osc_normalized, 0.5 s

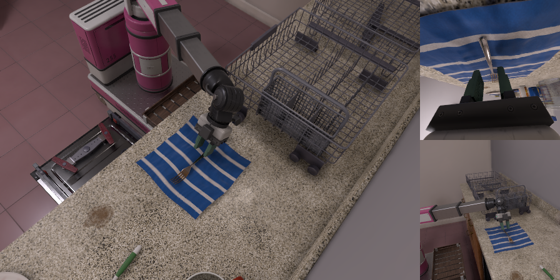R 760 -477 48, 0 -51 -86, 100 1 -1, 30. Camera 1077 -877 906, -32 43 -85, 75 66 5

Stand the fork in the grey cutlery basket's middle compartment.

[0.006, -0.003, -0.113, -0.003, -0.002, -0.005, 0.37]
